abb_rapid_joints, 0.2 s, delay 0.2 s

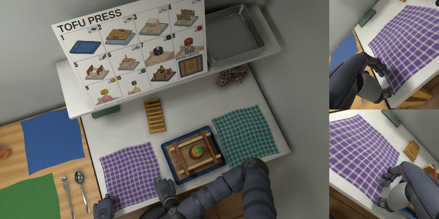R joints 48 33 -107 123 1 -87 102, 342 -70 34, 0 0 -100, 100 4 0, 31, tips 15 24 125, 23 70 126, 6 70 126, -10 40 66, -22 39 59. L joints 49 52 -105 126 0 -65 89, 358 148 34, 0 0 -100, -97 23 0, 30, tips 15 -24 124, 23 -69 126, 7 -70 126, -10 -40 66, -22 -39 59. Torso joints 795. Base. Camera 350 -80 1180, 27 -12 -96, -38 -92 1
T_ROB_R: MoveAbsJ [48.0,33.0,-106.9,122.6,1.4,-87.0,102.3], vmax, fine, tool0;
T_ROB_R: g_MoveTo 30.8;
T_ROB_R: Set_thumb [15.3,24.1,124.9];
T_ROB_R: Set_index [23.2,69.7,125.6];
T_ROB_R: Set_middle [5.8,70.0,125.8];
T_ROB_R: Set_ring [-9.7,40.0,66.0];
T_ROB_R: Set_little [-21.7,39.0,59.3];
T_ROB_L: MoveAbsJ [49.0,51.9,-105.3,125.6,-0.5,-64.7,89.0], vmax, fine, tool0;
T_ROB_L: g_MoveTo 30.5;
T_ROB_L: Set_thumb [15.1,-24.1,124.2];
T_ROB_L: Set_index [23.3,-69.4,125.6];
T_ROB_L: Set_middle [6.8,-69.8,125.6];
T_ROB_L: Set_ring [-10.1,-40.2,65.6];
T_ROB_L: Set_little [-21.7,-39.4,59.3];
Set_torso [794.5];
Set_base [0.0,0.0,0.0];

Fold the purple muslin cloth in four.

T_ROB_R: MoveAbsJ [47.1,32.4,-107.9,119.9,0.0,-85.0,103.3], vmax, fine, tool0;
T_ROB_R: g_MoveTo 30.4;
T_ROB_R: Set_thumb [15.2,24.4,124.8];
T_ROB_R: Set_index [23.2,69.6,125.6];
T_ROB_R: Set_middle [5.8,69.9,125.8];
T_ROB_R: Set_ring [-9.7,40.0,65.8];
T_ROB_R: Set_little [-21.5,38.9,59.2];
T_ROB_L: MoveAbsJ [47.4,51.0,-105.6,122.9,-2.4,-63.3,90.0], vmax, fine, tool0;
T_ROB_L: g_MoveTo 30.4;
T_ROB_L: Set_thumb [15.0,-24.2,124.3];
T_ROB_L: Set_ring [-10.1,-40.2,65.5];
T_ROB_L: Set_little [-21.4,-39.4,59.4];
